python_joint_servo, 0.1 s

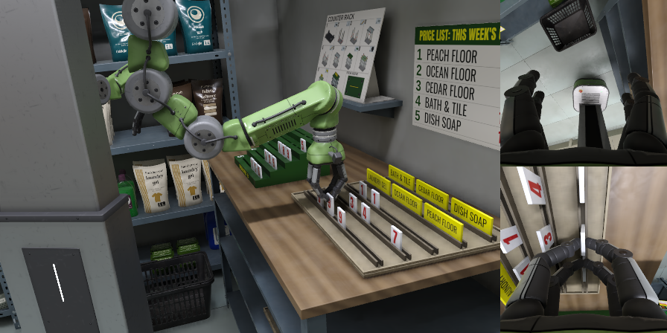R joints 74 -11 40 79 128 138 -61, 186 -569 75, 0 0 -100, -40 92 0, 1, tips 19 -9 146, 18 8 147, -18 4 146, -18 -7 145. L joints -10 35 27 43 49 -133 149, 639 102 167, 0 0 -100, 0 -100 0, 126, tips 18 74 147, 18 -74 147, -18 -74 147, -18 74 147. Torso joints 794. Base. Camera -852 -596 503, 93 20 -31, 18 -98 -9
right.servo_j([1.299, -0.186, 0.696, 1.380, 2.229, 2.412, -1.057])
right.gripper.move(0.001)
right.move_thumb(0.019, -0.009, 0.146)
right.move_index(0.018, 0.008, 0.147)
right.move_middle(-0.018, 0.004, 0.146)
right.move_ring(-0.018, -0.007, 0.145)
left.servo_j([-0.168, 0.606, 0.474, 0.756, 0.855, -2.323, 2.595])
left.gripper.move(0.126)
left.move_thumb(0.018, 0.074, 0.147)
left.move_index(0.018, -0.074, 0.147)
left.move_middle(-0.018, -0.074, 0.147)
left.move_ring(-0.018, 0.074, 0.147)
torso.move(0.794)
base.move(0.000, 0.000, 0.000)

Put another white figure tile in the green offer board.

right.servo_j([1.300, -0.201, 0.760, 1.370, 2.172, 2.489, -1.114])
right.gripper.move(0.000)
right.move_thumb(0.019, 0.002, 0.142)
right.move_index(0.018, -0.008, 0.140)
right.move_middle(-0.018, -0.008, 0.139)
right.move_ring(-0.018, 0.006, 0.139)
